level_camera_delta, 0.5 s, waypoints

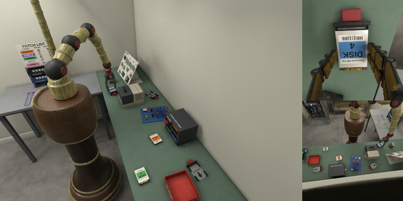R -453 985 1548, 0 100 0, -85 1 -53, 69. Base. Camera 1036, -1 60 80, 100 2 0

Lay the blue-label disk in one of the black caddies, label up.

R501511496500500500489 B500500500
